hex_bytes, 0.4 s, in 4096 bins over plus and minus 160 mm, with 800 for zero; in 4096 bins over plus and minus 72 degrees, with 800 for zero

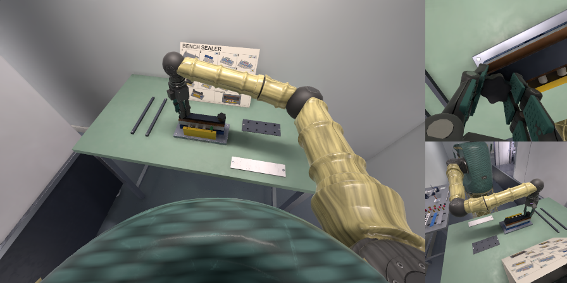R -143 577 605, -1 100 1, 60 2 -80, 36. Base. Head -3 54. Camera 697, 0 81 59, 100 0 0

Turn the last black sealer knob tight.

80380E8017FE80280589D800800800800800
